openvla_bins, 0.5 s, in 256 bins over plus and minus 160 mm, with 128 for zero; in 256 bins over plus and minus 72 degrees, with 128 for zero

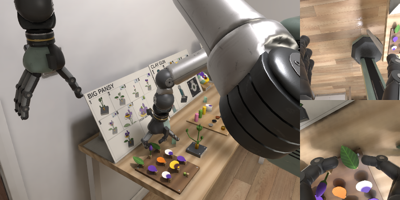R 21 189 1026, -13 82 56, 83 -22 51, 36, tips 0 -28 129, 23 103 129, 0 25 131, -23 103 129. L -253 2 622, -3 89 45, 74 -28 61, 126, tips 0 76 145, 23 -74 147, 0 -74 147, -23 -74 147. Base. Camera 667, 3 -89 -45

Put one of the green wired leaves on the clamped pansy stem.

128 132 129 128 128 128 62 128 131 129 128 128 128 128 125 128 128 128 128 128 128 128 128 128 128 255 128 128 128 128 128 128 128 128 128 128 128 128 128 128 128
